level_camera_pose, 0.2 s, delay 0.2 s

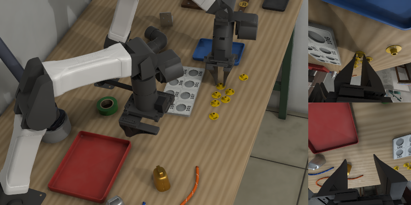R -169 975 896, -4 100 3, 38 -1 92, 75. L 72 1067 1116, -15 87 -47, 97 3 -25, 20. Camera 1083, -8 71 70, 99 12 0
R458744474496600503538499592075 L518767529485587453597503475020

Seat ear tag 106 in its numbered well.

L518767529485587453597503475000
